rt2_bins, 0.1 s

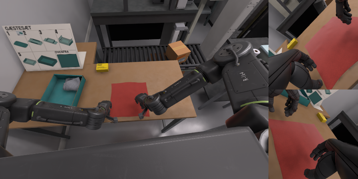R 360 -72 857, -3 -1 -100, 89 45 -3, 30, tips 12 18 104, 17 60 105, 4 61 105, -10 61 102, -23 63 92. L 347 109 851, -2 0 -100, -99 14 2, 31, tips 13 -18 104, 17 -61 106, 3 -61 106, -10 -61 102, -24 -63 92. Base. Head -7 60. Camera 120 -8 1470, 49 -6 -87, -12 -99 0

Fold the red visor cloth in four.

0 125 124 124 130 128 115 160 128 128 128 128 128 128 128 128 128 128 128 128 128 128 128 128 128 126 128 128 128 157 128 128 128 128 128 128 128 128 128 128 128 128 128 128 128 128 128 128 128 128
